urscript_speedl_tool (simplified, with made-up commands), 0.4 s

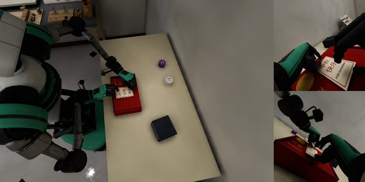R -136 747 364, 72 67 17, 65 -74 19, 26, tips 15 26 124, 24 67 126, 7 67 125, -10 40 66, -21 39 59. L -30 771 386, 31 80 -50, -76 53 37, 0, tips 8 -39 121, 15 -61 125, 6 -43 74, -10 -40 66, -21 -39 59. Base. Camera 854, 1 90 44, 100 -1 0

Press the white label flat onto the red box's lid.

right: speedl(in_tool([-0.022, -0.012, -0.031, 0.00, 0.00, 0.00]), a=5)
right: rq_move(187)
right: set_thumb([0.000, 0.000, 0.000])
right: set_index([0.000, 0.000, 0.000])
right: set_middle([0.000, 0.000, 0.000])
right: set_ring([0.000, 0.000, 0.000])
right: set_little([0.000, 0.000, 0.000])
left: speedl(in_tool([0.034, 0.004, -0.014, -0.01, 0.00, 0.01]), a=5)
left: rq_move(184)
left: set_thumb([0.004, 0.008, 0.001])
left: set_index([0.000, 0.000, 0.000])
left: set_middle([0.000, 0.000, 0.000])
left: set_ring([0.000, 0.000, 0.000])
left: set_little([0.000, 0.000, 0.000])
set_base([0.000, 0.000, 0.000])
